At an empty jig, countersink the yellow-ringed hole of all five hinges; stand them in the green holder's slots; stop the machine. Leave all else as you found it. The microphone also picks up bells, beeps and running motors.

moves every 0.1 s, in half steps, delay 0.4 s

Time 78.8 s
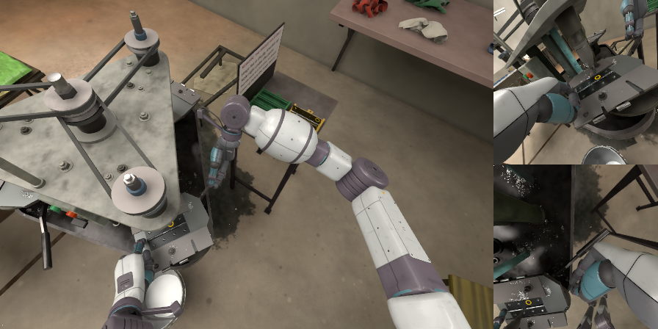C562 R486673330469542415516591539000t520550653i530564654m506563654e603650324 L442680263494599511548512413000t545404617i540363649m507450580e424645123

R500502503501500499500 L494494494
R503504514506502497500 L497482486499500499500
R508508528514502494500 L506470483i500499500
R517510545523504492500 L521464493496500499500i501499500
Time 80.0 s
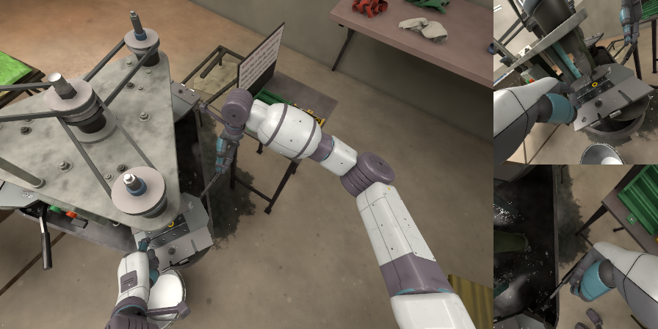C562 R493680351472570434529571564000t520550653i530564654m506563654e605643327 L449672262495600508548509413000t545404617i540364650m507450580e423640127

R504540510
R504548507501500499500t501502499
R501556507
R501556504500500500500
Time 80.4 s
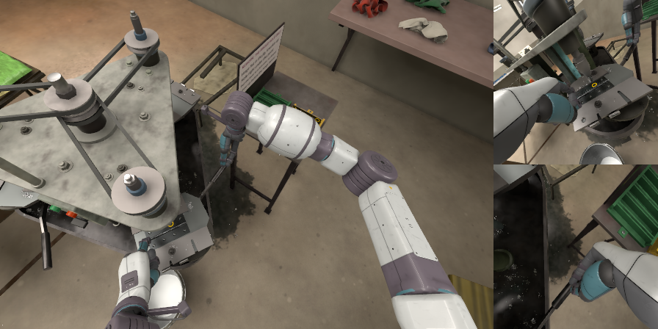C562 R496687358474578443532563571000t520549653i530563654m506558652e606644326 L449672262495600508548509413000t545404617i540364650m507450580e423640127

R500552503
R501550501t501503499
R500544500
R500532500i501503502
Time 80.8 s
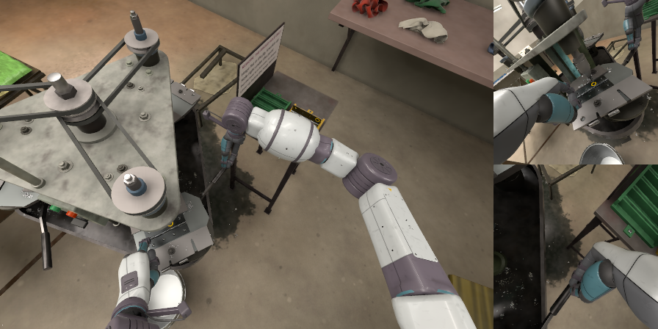C562 R496695359475578443533562571000t520547653i530560653m506558652e607646326 L449672262495600508548509413000t545404617i540364650m507450580e423640127

Rt501503499i501504502
hold
hold
Ri500505502
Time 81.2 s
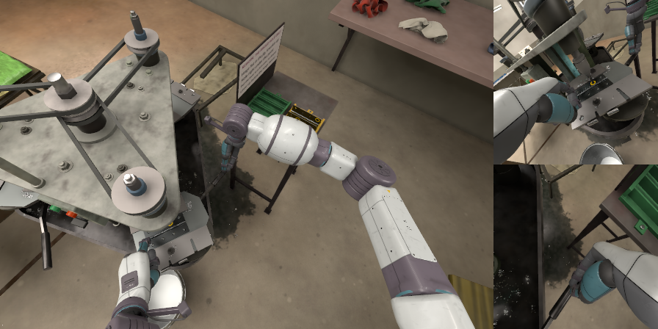C562 R497700360474578443532562571000t520546653i530559652m506559652e607648325 L449672262495600508548509413000t545404617i540364650m507450580e423640127

Rt500503499
Ri501506502
hold
hold
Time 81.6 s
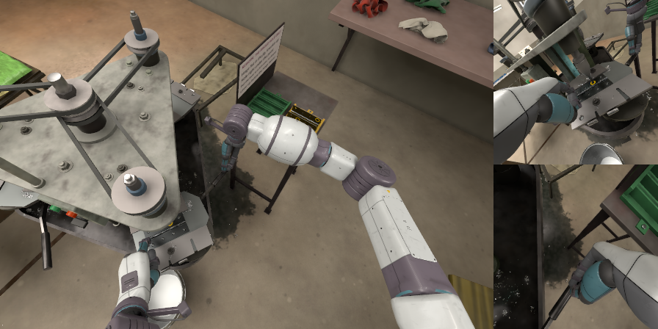C562 R497700360474578444532562572000t520546653i530559652m506559652e607648325 L449672262495600508548509413000t545404617i540364650m507450580e423640127

hold
Rt500502499
hold
hold
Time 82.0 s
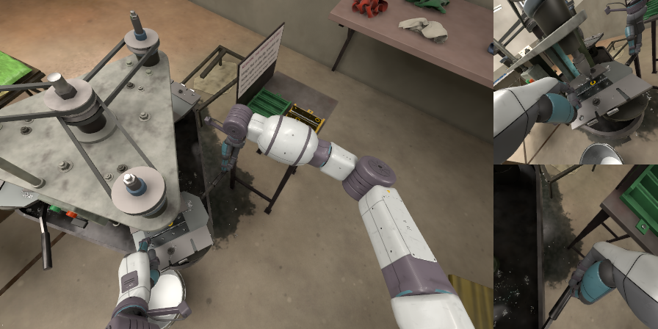C562 R497700360474578444532562572000t520546653i530559652m506559652e607648325 L449672262495600508548509413000t545404617i540364650m507450580e423640127

hold
R499526499i501506502 L484502496
R497540497e501506499 L472502488
R497542497 L466502486
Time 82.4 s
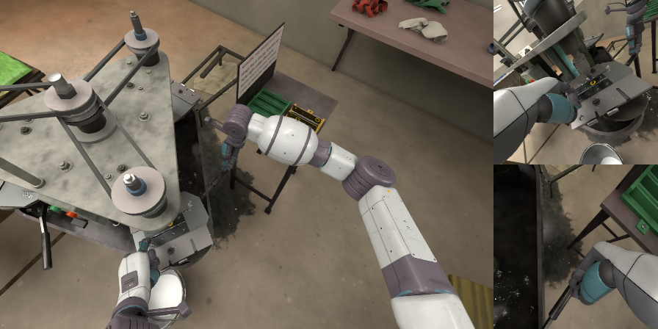C562 R497700360474579444532562572000t520545652i530559652m506559652e607648325 L449672262495600508548509413000t545404617i540364650m507450580e423640127

R497532497 L473502490
R499524496 L483500494
R499522496
R499520496
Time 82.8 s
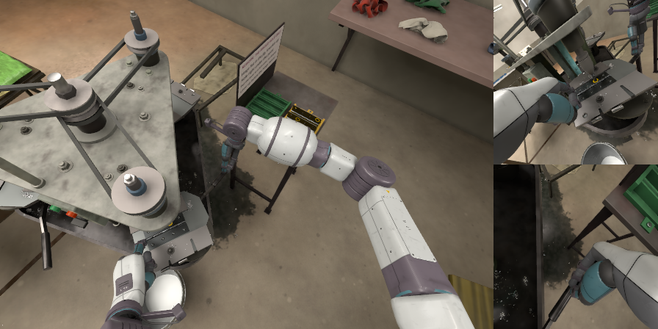C562 R496704360474578444532562572000t519545652i531559652m506558652e607648325 L445672260495600508548509413000t545404617i540364650m507450580e423640124

R499520496
R499522496
R499524496
R499526493
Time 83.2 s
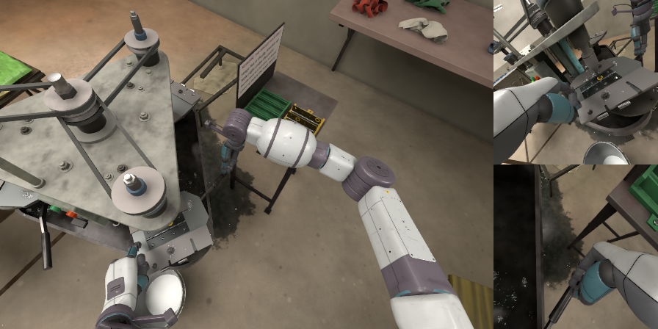C562 R496705360474579444532562572000t519545652i531558652m506558652e607649325 L443671259495600508548509413000t545404617i540364650m507450580e423639122

R499526493i501508503
R499526493
hold
hold
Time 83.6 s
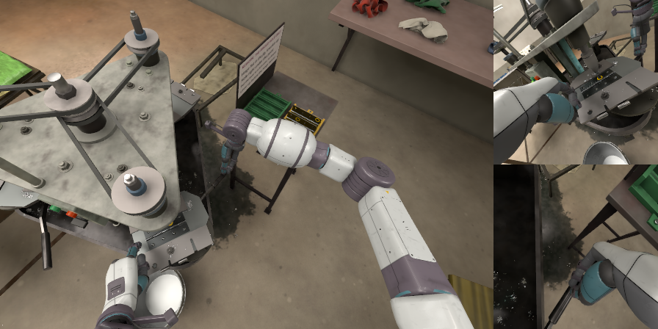C562 R496706360474579444532562572000t519545652i530558651m506557651e607649325 L443671259495600508548509413000t545404617i540364650m507450580e423639122

Rt500502499
hold
R499524493
R499514493
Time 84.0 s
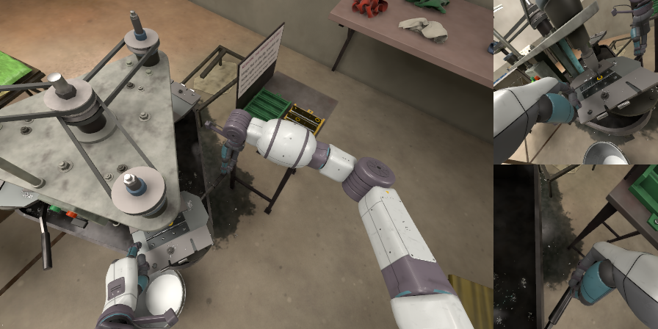C562 R496706360474579444532562572000t519545652i530557651m506557651e607649325 L443671259495600508548509413000t545404617i540364650m507450580e423640122

R500500494
R500476497
R501452499
R500436494t500502500
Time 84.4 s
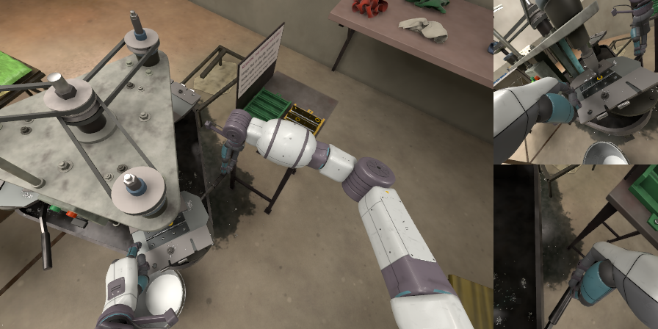C562 R496706360474579444533562572000t519544652i531558651m506557651e607649325 L443671259495600508548509413000t545404617i540364650m507450580e423640122

R497436491t500505499i500502501m500504502 L497504503
R494436489t501512496i499495498m500501500 L493516513503500500500
R492442486t501513495i499493497 L491528520506500503500
R493464490t500504499i499498500m500504502 L493524516
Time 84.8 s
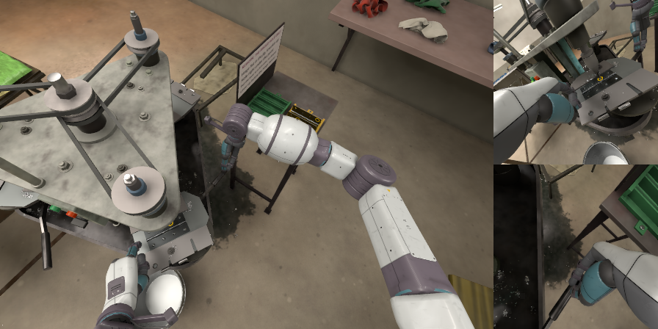C562 R497696360474579444533562572000t520546652i531563653m506559652e607646326 L443671259495600508548509413000t545404617i540364650m507450580e423639122

Rt499498501i500502501m500503502 L496512507
hold
R500498497
Rt501504499i500498499
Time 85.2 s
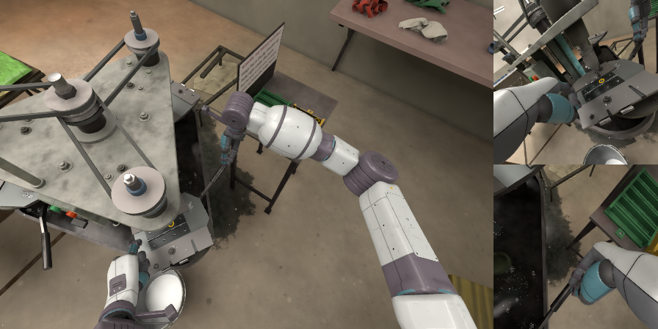C562 R495685358475579444533562572000t520549651i531562653m506561652e606643327 L441675262494599510548511413000t545404617i540364650m507450580e423642123

Rt502512496i499493497m500497498
Rt503518494i499489496m500495498 L500500500
Rt502514496i499492497m500496498
Rt501505499i499497499m500499500 L499500499
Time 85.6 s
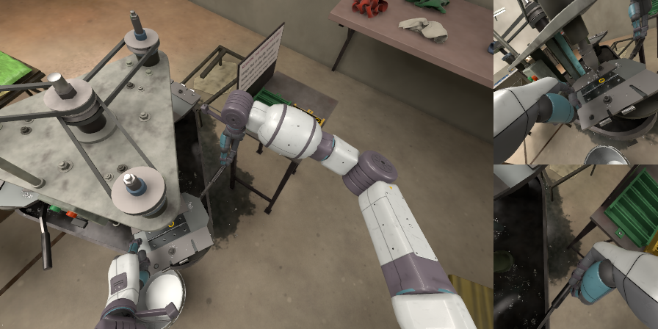C562 R495684357474578443532562571000t519548652i531563654m506563654e606643327 L441675262494599510548512413000t545404617i540364650m507450580e423642123

Rt501498501i499501501m500502501 L499500499e499494496
Rt501498500i500501500 Le499494496
Rm500501500
hold
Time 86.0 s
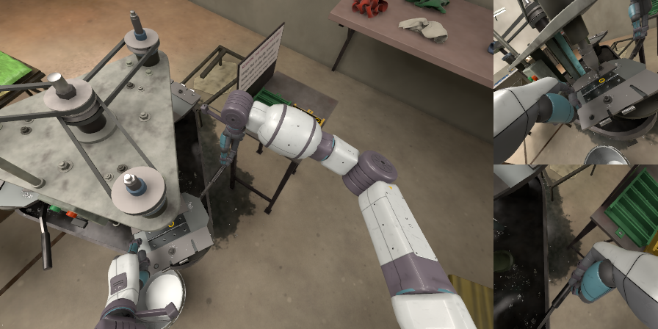C562 R495684357474578443532562571000t519551651i531562654m506562654e606643327 L441675262494599510548512413000t545404617i540364650m507450580e423642123

hold
Rt501508498i499495498m500497499
Rt502515495i499490496m500495497
Rt503516494i499489495
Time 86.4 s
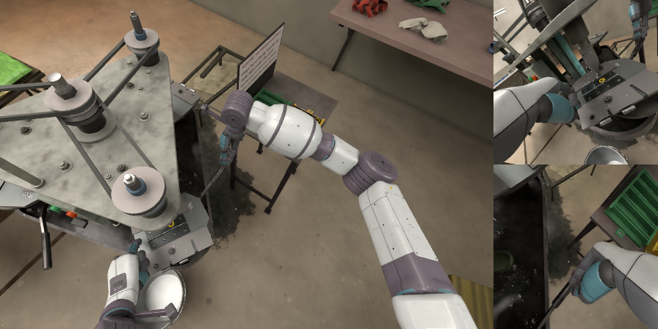C562 R495684357474578443532562571000t520549651i531563654m506563654e606643327 L441675262494599510548512413000t545404617i540364650m507450580e423642123

Rt502508498i500494498m500498499
Rt501499500i500499500m500501500
Rt501497501i500502501m500501501
hold
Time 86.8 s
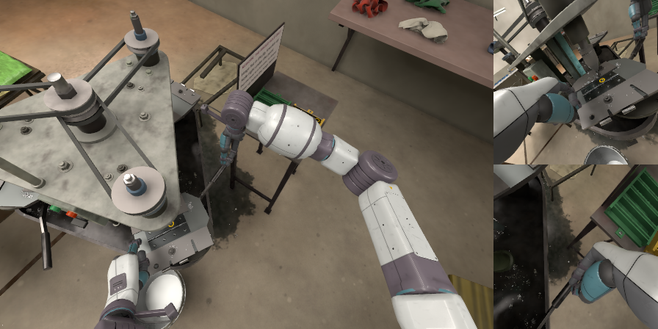C562 R495684357474578443532562571000t519552651i531562653m505562653e606643327 L441675262494599510548512413000t545404617i540364650m507450580e423642123

Rm501500500
hold
R499498493496498501500t500498500i500501500m500502500 L500510500
R497492480487498504500t500494501i500507501m500507501 L500522500
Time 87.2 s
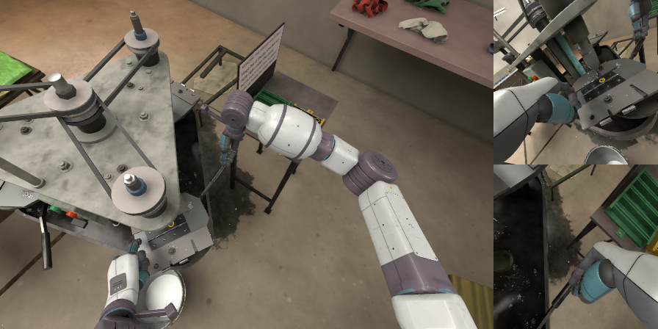C562 R495684357474578443532562571000t519549652i531564654m505563654e606643327 L441675262494599510548512413000t545404617i540364650m507450580e423642123

R495488463477498508500t500490501i500512501m500512501 L506528503
R490484450470496513500t501491501i499511500m500511500e507504499 L513522504
R491484442466494514500m500507500 L524512510
R493484442463494514500t501498500 L535504516
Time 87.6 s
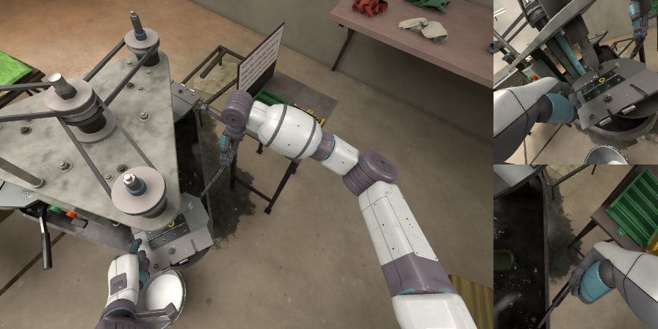C562 R495683356474576440531565569000t520547652i531566654m506565654e606644327 L441677262494599510548512413000t545404617i540364650m507450580e424643122

R495492443460494514500 L548502523e504504538
R499500448460494514500 L556502529e505508545
R503506452462494515500 L559500532e507508552
R507512453462494515500t501501501 L563502533e510510555
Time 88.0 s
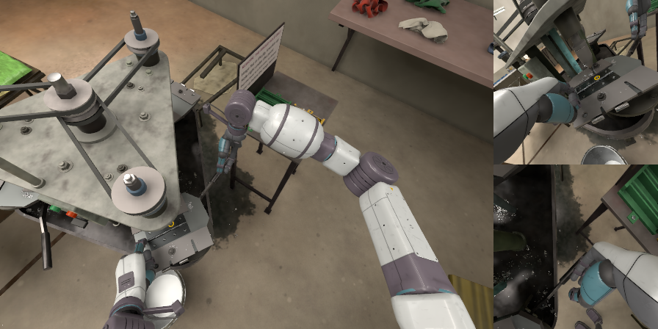C562 R493679344470559425523581554017t520539653i530576654m506576654e608645326 L445680264494599511548512413000t545404617i540364650m507450580e425646125

R509518455462496515500 L562500532500500500500e510508555
R510522456462496512500 L559500529e511510554
R510522462465496512500 L549502524e511508545
R509520466469496511500 L538500519
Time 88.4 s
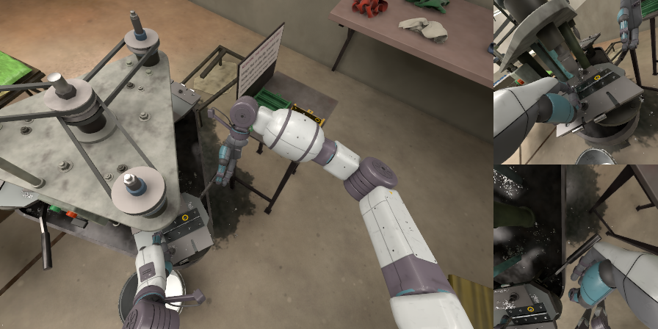C562 R493679333469534411512594531017t521539653i530577654m506576654e610650324 L457680270494599511548512413000t545404617i540364650m507450580e426647135

R509516475476496510500 L523500511
R506512480484496507500
R501506490491498503500
R499502496496500501500
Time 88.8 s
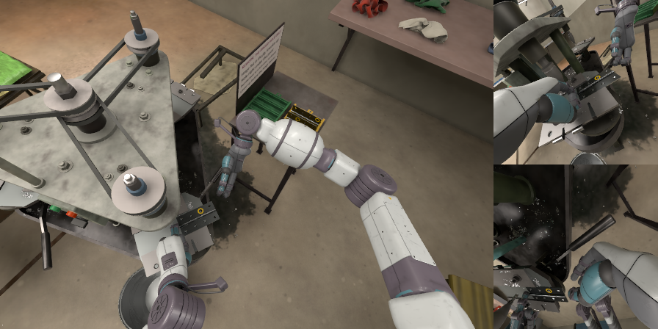C562 R495682324469508405503600508016t522540654i530577654m506576654e613657320 L467680275494599511548512413000t545404617i540364650m507450580e428649145

R500500500
hold
hold
hold
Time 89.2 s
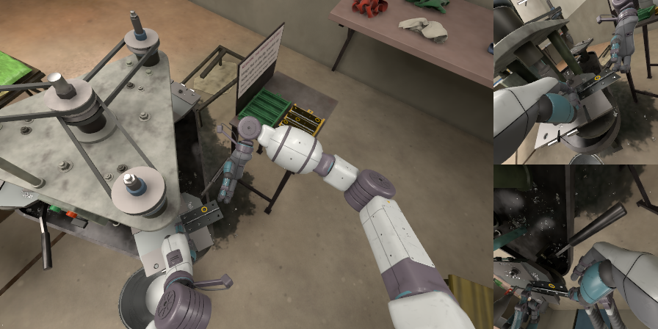C562 R496683321470500404500600500016t522540654i530577655m506576654e613660319 L468680275494599511548512413000t545404617i540364650m507450580e428649146

hold
hold
hold
hold
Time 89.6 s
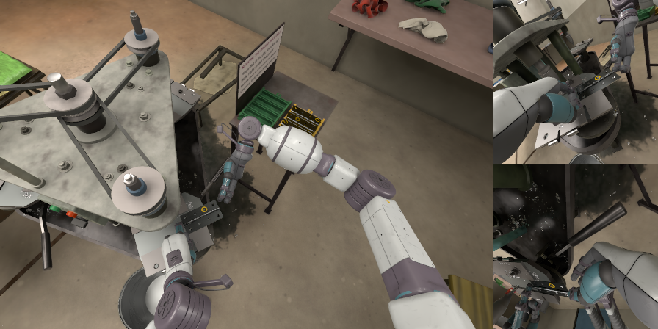C562 R496683322470500404500600500016t522540654i530577655m506576654e614660319 L468680275494599511548512413000t545404617i540364650m507450580e428649146

Li499500500
hold
hold
Li500501500
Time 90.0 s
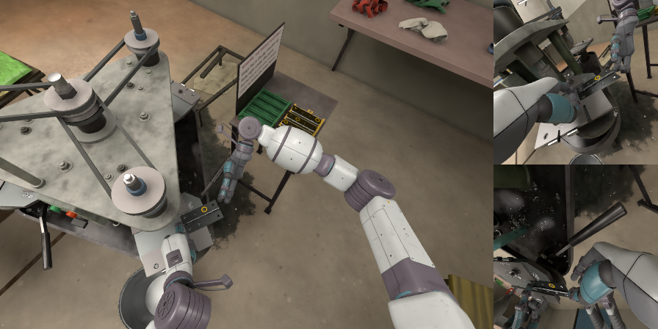C562 R496683322470500404500600500016t522540654i530577655m506576654e613660319 L468680275494599511548512413000t545404617i540364650m507450580e428649146

hold
R494500494 L499500499
R483502486499498501500 L494500497
R472502477497496500500 L496492493499500499500
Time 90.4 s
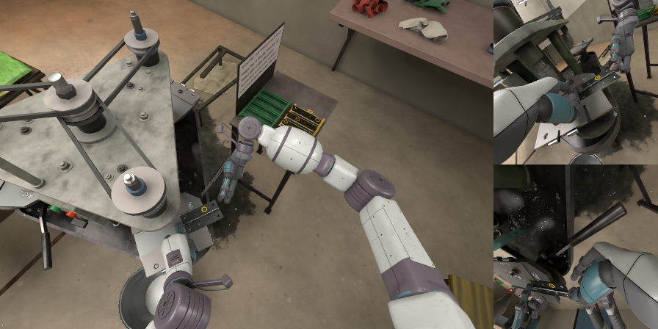C562 R496683322470500404500600500016t522540654i530577655m506576654e613660319 L468680275494599511548512413000t545404617i540364649m507450580e428649146

R466502474496496501500 L502482484496500499500
R469502474496496501500 L510468476492496494500
R472502474496496501500 L516460470486490491500i500499500
R479500481 L517458472483484489500e494468525
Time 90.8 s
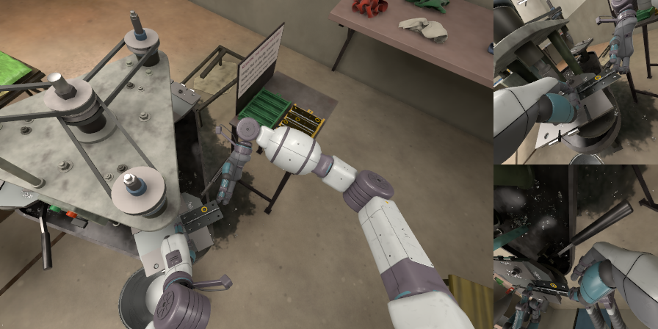C562 R493683319472499404500600499016t522540654i530577655m506576654e611661318 L468680275494599510548512413000t545404617i540364649m507450580e428649145

R487500490 L516460473482480487500e497468534
L513464479482478487500e498472535
R500500500 L511470483483480489500
Ri500499500 L509476486486484491500
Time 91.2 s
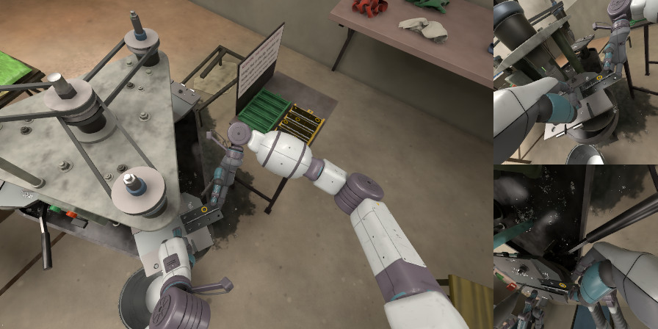C562 R487683314474496403499600496016t522540654i530577655m506576654e605664318 L470673269499600503554502416000t545404617i540364649m507450580e427644147

L507484490490490496500
L504490493494494497500
hold
hold
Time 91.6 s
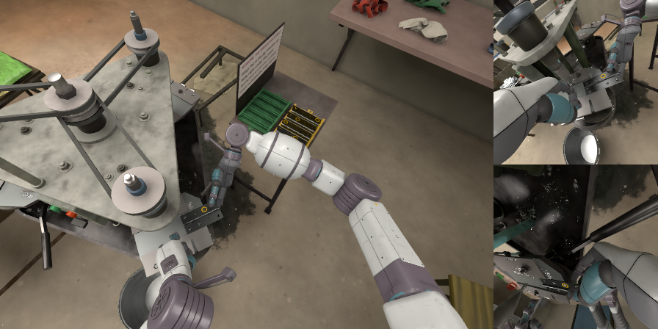C562 R487684314474496404499600496016t522540654i530576655m506576654e605665318 L473666265508599492564489424000t545404617i540363649m507450580e427640153

hold
Ri500501500
hold
hold
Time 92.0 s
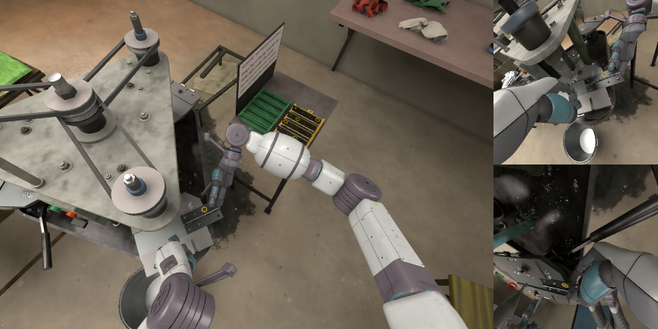C562 R487684314474496404499600496016t522540654i530576654m506576654e605665318 L474665263509599490566486426000t545404617i540363649m507450580e427639154

hold
hold
hold
hold
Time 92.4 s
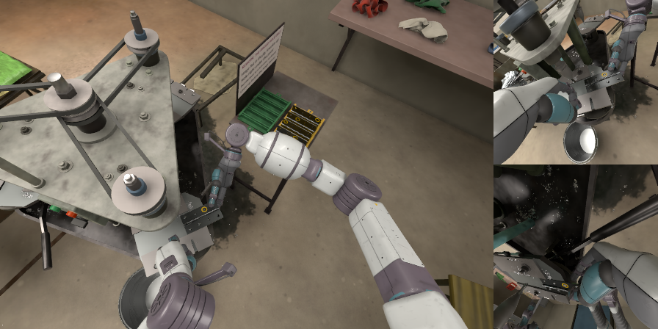C562 R487684314474496404499600496016t522540654i530577654m506576654e605665318 L474665264509599490566486426000t545404617i540363649m507450580e427639154

hold
Ri500499500
Rt500502500m500499500
Rt500506500i500496500m500496500
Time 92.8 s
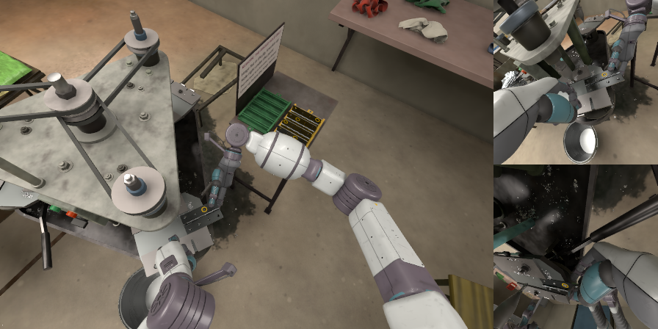C562 R487684314474496404499600496016t522540654i530577655m506576654e605665318 L474665264509599490566486426000t545404617i540363649m507450580e427639154

Ri500495500m500495500
Rt500506500i500495500m500495500
Rt500501500i500495500m500495500
Ri500495500m500495500
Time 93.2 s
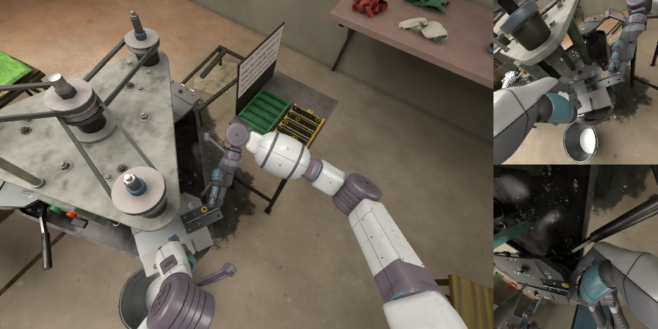C562 R487684314474496404499600496013t522541654i530575655m506575654e605665318 L474665264509599490566486426000t545404617i540363649m507450580e427639154

Rt500500499i500495500m500495500
Rt500504499i500499500m500500499
Rt500509497i500497498m500500499
Rt501516495i500494496m500498498
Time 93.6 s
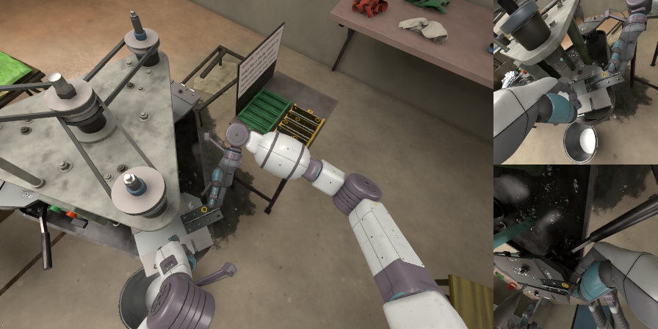C562 R487683314474496404499600496004t522544654i530569655m506568655e605665318 L474665264509599490566486426000t545404617i540363649m507450580e427639154

Rt502521493i499489496m500495498
Ri499490496
Rm500494497
R507488504t502517494
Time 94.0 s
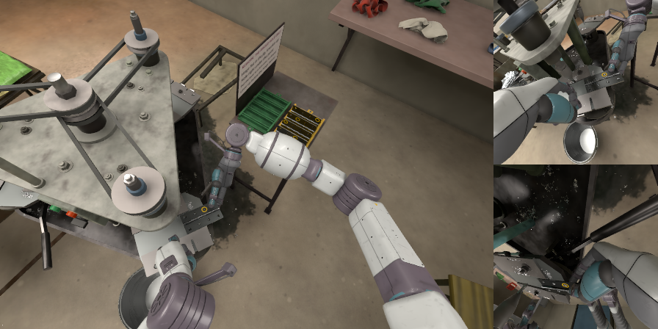C562 R487683314474496404499600496000t521548653i530566653m506567654e605665318 L474665264509599490566486426000t545404617i540363649m507450580e427639154

R516472507
R534454512510504499500
R548446512521510499500
R561440516530514499500
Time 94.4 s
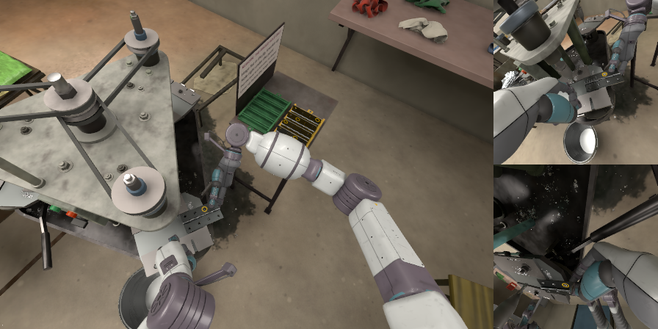C562 R487683314474496404499600496000t521549653i529566654m505567654e605664318 L474665264509599490566486426000t545404617i540363649m507450580e427639154

R566442516533516499500
R564446519533518499500
R558450524533518499500
R549454530533518499500e585376501
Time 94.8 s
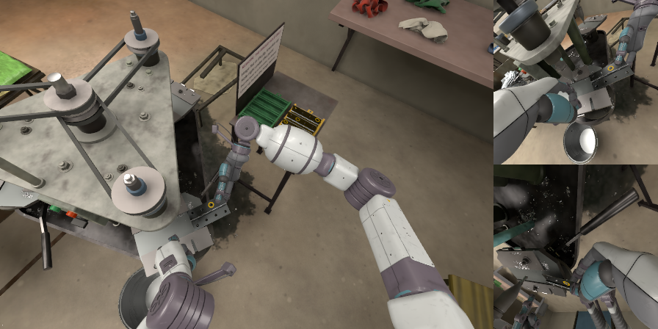C562 R496673317468508406500600509000t521549653i529566654m505567653e618655320 L474665264509599490566486426000t545404617i540363649m507450580e427639154

R544458536534518497500
R537464537534518497500
R531466540533516499500e550334488 Le500500500
R527470544533516499500
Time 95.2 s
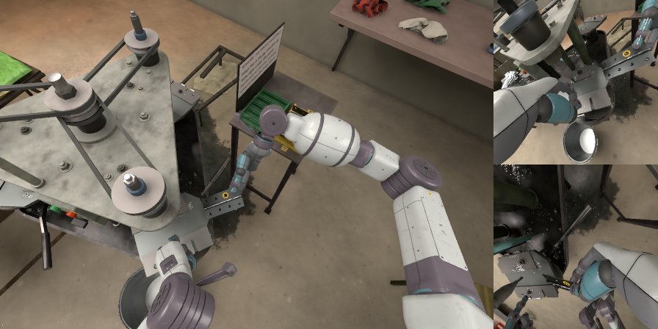C562 R507664322457530415503595532000t521549653i529566654m505566653e638633321 L474665264509599490566486426000t545404617i540363649m507450580e427639154

R526472553533518499500
R525476554534518497500
R521476555535518499500
R519478557535520499500
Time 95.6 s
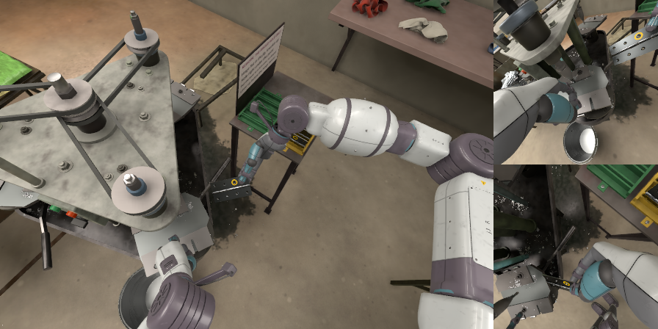C562 R513658331449549430509585553000t521549653i529566654m505566653e649601319 L474665264509599490566486426000t545404617i540363649m507450580e427639154

R518478555535520499500
R518480555534518497500
R519480554534518497500
R518482555534520497500
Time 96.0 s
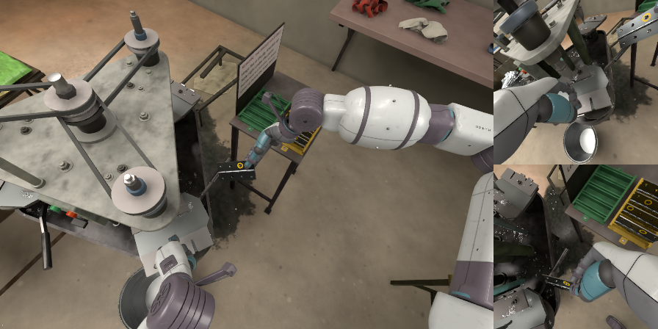C562 R517654343442564450517570570000t521549653i529566654m505566653e652581314 L474665264509599490566486426000t545404617i540363649m507450580e427639154

R518480555535520499500
R517480554535518499500
R518480555535518499500
R518484558535518499500
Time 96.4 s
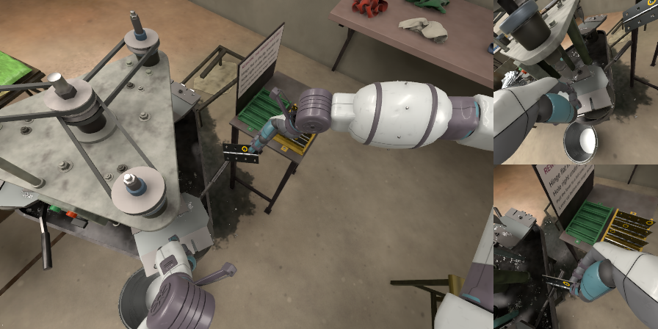C562 R521650356438575475528551581000t521549653i529566654m505566653e652568310 L474665264509599490566486426000t545404617i540363649m507450580e427639154

R521484561535520499500
R524488567535520499500
R528492571535520499500
R533502574531516500500
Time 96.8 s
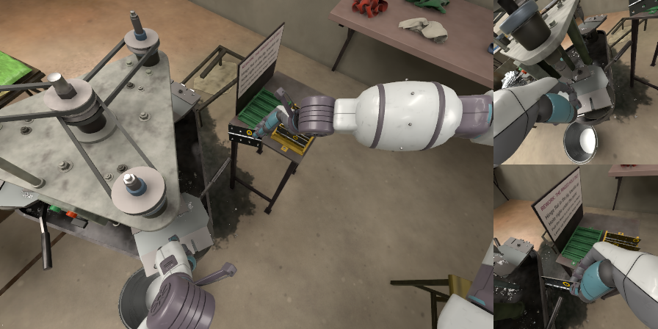C562 R524646368438578501538530587000t521549653i529566654m505566653e651562308 L474665264509599490566486426000t545404617i540363649m507450580e427639154

R538510575525514500500
R533512565520512500500
R525510545514508500500
R514506526508506500500
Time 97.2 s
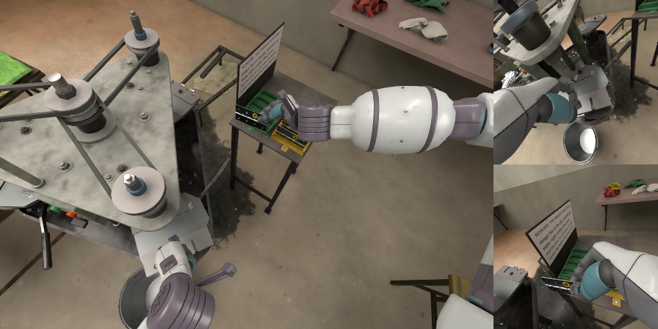C562 R530644383440575526549509587000t521549653i529566654m505566653e651565309 L474665264509599490566486426000t545404617i540363649m507450580e427639154

R507502510
hold
hold
hold
